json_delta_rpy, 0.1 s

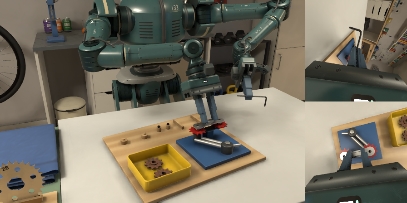R 561 -8 896, 49 7 -87, 15 -99 0, 27. L 515 160 926, 80 -35 -49, 45 -19 87, 3. Base. Camera 1187 -393 1271, -87 29 -41, 32 95 -1

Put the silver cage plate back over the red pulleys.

{"right": {"position": {"x": -0.1, "y": 0.1, "z": -1.2}, "grip": 0.15}, "left": {"grip": 0.00}}
